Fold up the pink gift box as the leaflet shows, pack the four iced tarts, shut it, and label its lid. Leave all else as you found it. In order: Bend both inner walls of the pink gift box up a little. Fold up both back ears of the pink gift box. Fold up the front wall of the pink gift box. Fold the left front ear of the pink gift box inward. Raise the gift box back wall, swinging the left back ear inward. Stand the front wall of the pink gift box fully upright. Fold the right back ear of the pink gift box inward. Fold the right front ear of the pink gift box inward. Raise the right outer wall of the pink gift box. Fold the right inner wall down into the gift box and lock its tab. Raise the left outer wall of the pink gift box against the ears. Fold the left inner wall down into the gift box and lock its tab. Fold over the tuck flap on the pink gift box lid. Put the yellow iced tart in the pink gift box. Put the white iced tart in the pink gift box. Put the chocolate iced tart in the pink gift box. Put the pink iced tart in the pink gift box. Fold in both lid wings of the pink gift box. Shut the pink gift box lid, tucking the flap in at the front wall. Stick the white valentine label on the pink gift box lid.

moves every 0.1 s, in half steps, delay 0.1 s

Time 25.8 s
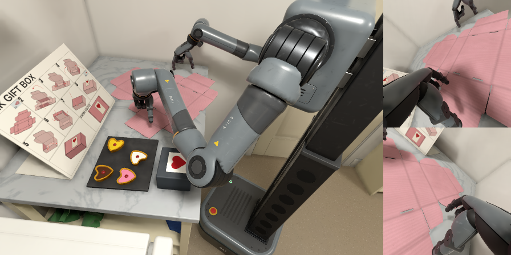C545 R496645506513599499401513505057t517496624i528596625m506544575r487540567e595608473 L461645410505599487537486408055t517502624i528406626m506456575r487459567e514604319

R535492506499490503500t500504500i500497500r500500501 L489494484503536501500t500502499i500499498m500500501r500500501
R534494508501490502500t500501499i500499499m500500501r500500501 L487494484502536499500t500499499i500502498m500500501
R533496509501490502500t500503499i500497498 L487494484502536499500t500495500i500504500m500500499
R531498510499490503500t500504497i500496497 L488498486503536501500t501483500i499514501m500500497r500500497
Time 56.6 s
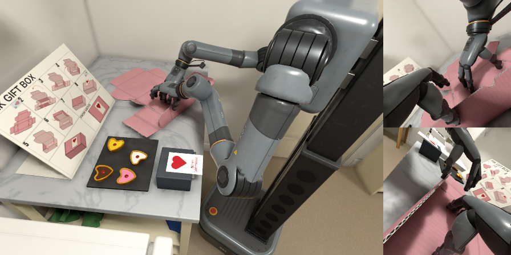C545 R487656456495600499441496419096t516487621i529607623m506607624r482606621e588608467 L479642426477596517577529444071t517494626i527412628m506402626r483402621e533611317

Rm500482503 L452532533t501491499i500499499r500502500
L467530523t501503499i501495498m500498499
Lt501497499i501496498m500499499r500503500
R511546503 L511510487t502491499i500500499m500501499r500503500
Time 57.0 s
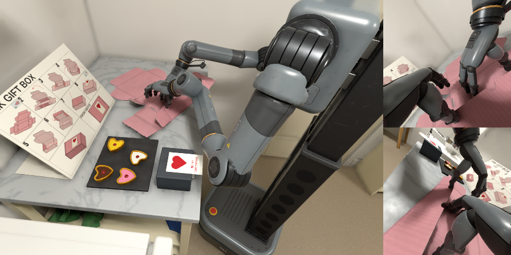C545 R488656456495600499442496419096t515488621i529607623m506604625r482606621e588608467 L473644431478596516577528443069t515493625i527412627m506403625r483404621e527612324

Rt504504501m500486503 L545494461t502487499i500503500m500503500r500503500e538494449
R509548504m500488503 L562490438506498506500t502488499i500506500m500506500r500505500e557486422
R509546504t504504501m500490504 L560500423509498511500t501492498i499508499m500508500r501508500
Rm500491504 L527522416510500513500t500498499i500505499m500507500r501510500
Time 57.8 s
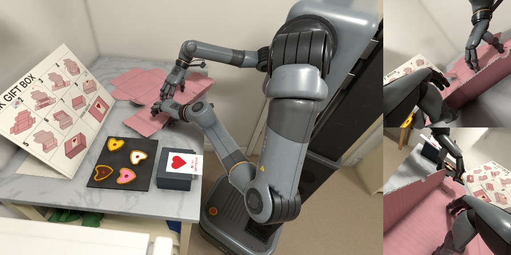C545 R488656456495600498443495418096t516488621i529607623m506602626r482606621e588608467 L479648406466591525573542447058t517488624i527415625m506413625r484415621e546603300

Rm500496503 L444512531499500498500t500499500m500501500r500501500
Rt505503501m500497502 L454498549493500492500t500499500m500500499r500503500
Rm500498502 L463492557489500485500t501493500i500503500m500501500r501506500
Rm500499502 L486474524489500484500t501485499i499508499m500504499
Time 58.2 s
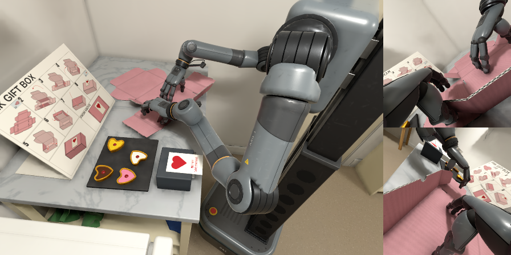C545 R488656456495600498443495418096t516489621i529607623m506602626r482606621e588608467 L469650413468592523574540446057t516490623i527418625m506416624r484418621e536605305

Rm500500502 L514454472488500482500t502476497i499512499m500507500
Rm500501502 L538442437487500480500i499510499m500505499
R510544501m500502502 L551442431485500481500t500507501i500497501m500502501r500499500e490442432
L560464435485500481500t499517502e504446438
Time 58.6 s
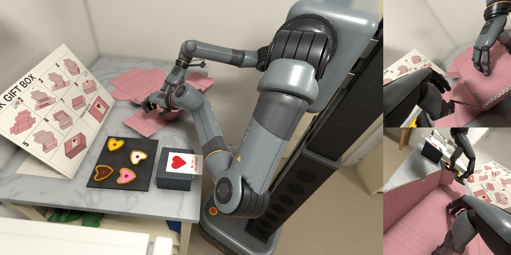C545 R488656456495600498443496418096t517489621i529607623m506603625r482606621e587608468 L474639406481597515579524443027t518469621i526429624m506422624r485422621e529600301

Rm500503501 L570494440485500481500t499513502i500497501m500502501r500502500
Rt505502501m500504501 L554534465489500484500t500506500i500498500m500501500r500500501
L523570496491500489500m500500499
Rm500505501 L485564527494500494500m500499500r500499500
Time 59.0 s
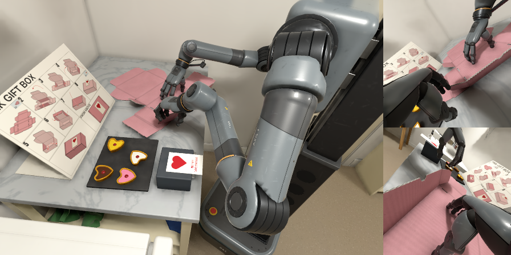C545 R488656456495600498443496418096t517490622i529607623m506604625r482606621e587608468 L488641396492600506581510442044t517484624i526423625m506423625r485423621e532592291

L459532546498500497500m500499500
Rm500506500 L458510560
Rm500507500 L472504568t500499500i500501499m500501500r500501500
L497502568t500496500i500503500e473532559
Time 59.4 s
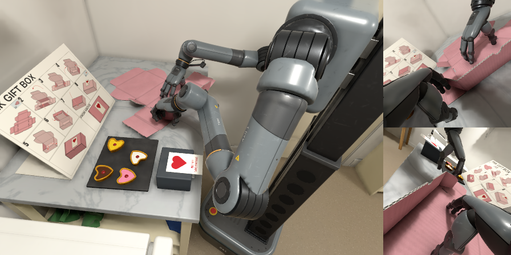C545 R488656456496600498443496418096t518490622i529607623m506604625r482606621e588608468 L482647406494600505581507442046t517485623i526423625m506422625r485422621e528599300

Rm500508500 L522502563t500492499i500505499m500502499r500504500
L529502548t501483498i499509499m500505499
Rm500509500 L523502533499502498500t502476494i499513497m500508498r501506500
R506542499 L512502521t502477494i499512497m500508499r501506500
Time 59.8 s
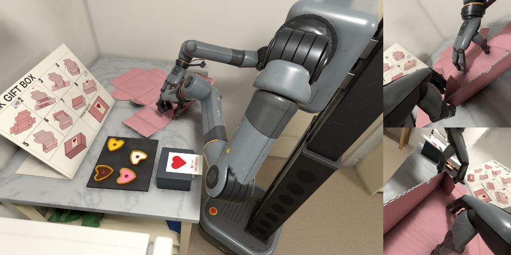C545 R488656456496600499443497418096t518490622i529607623m506605624r482606621e588608468 L487647417494600504581507442030t517474622i526431624m506426624r485426621e525606312

Rt503501500 L506502515499500498500t502480494i499511497m500506499
Rm500510500 L502502512i499509497m500504499
L501500511499500498500t502487496i499512497m500508499r500504500
Rm500510500 L500500509500500496500t502488496i499512497m500508499r501507500
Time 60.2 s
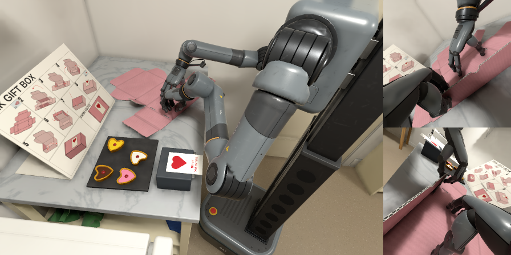C545 R488656456496600499443497418096t518490622i529607623m506605624r482606621e588608468 L489647419495600503581506441006t517459619i525439622m506433622r485431621e525607315

Rm500511500 L500500509t503487495i499513496m500507499r501507500
L500500509t504485494i499514495m500505499r501507500
L501502511499502498500t504484494i499515495m500504500r500505500
Rm500512499 L504502511t504483493i499515495m500504500r500504500
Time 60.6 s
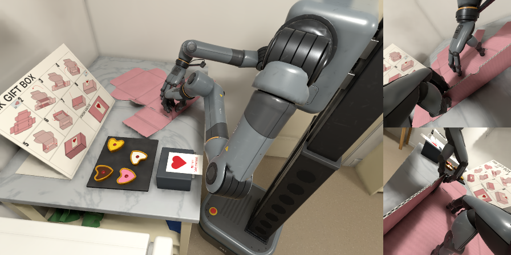C545 R488656456496600499443496418096t518490622i529607623m506605625r482606621e588608468 L490647420496600503581505442001t516459620i525441623m506441621r486439621e525608316

Rt502501500 L504502511501502497500t505482492i499516494m500504499r500503500
Rm500513499 Li499516494m500505499r500503500
R506542499 Lt505483493m500504499
Rt502502501m500514499 Lt505485494i499514495m500503499r500502500
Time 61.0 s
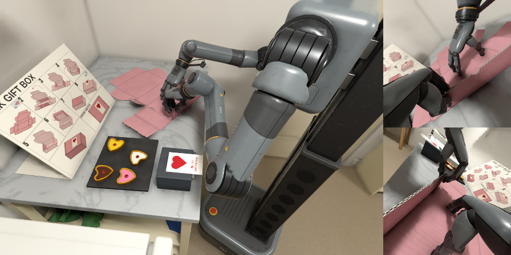C545 R488656456496600498443496418096t518490621i529607623m506605625r482606621e588608468 L490646420496600502581505442001t515460620i525442623m506443622r487443621e525608316

R506542499 Lt505486495i499511496m500502499
Rm500505500 Lt504490497i499509497m500501500
Rm500499500 Lt503493498i500506498
Ri500499500m500497501 L502502508501504497500t501498499i500502499m500501500
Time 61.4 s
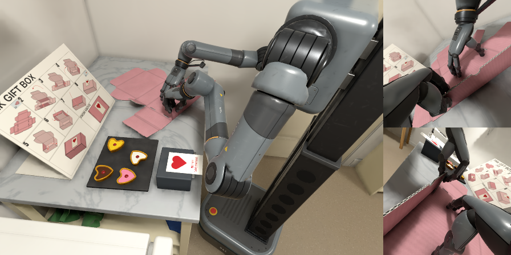C545 R488656456497600500443498418096t517488621i529607623m506618623r482606621e587608468 L490646420496600502581505442002t516461621i525442624m506443623r487444621e525608316

Rm500495502 L501502506501506497500t500500499i500500499m500500499r500499500
R509540504m500493503 L500498504499506498500i500499500m500499500r500498500
R509542504m500491503 L496488500499508498500m500499500r500499500
Rm500489503 L488464495500516500500t501499499i500499500m500498500r500498500
